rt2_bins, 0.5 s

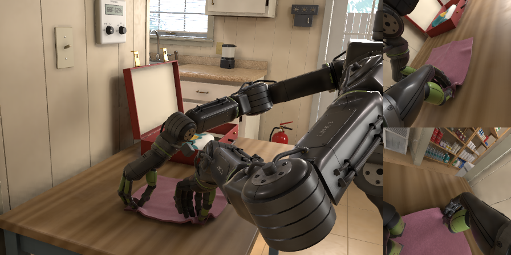R 535 184 15, 3 4 -100, 71 71 5, 2, tips 16 43 120, 21 58 123, 4 61 124, -13 60 122, -28 62 109. L 372 173 15, 3 -3 -100, -71 71 -4, 6, tips 16 -41 121, 21 -60 124, 4 -63 124, -12 -63 121, -28 -65 109. Base. Camera 106 920 461, 35 -89 -27, -92 -38 4

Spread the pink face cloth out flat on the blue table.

0 125 125 127 128 128 128 255 128 130 127 128 126 128 128 126 128 128 126 128 128 127 128 131 125 128 128 128 128 255 128 126 127 128 130 127 128 130 128 128 130 128 128 130 128 128 128 128
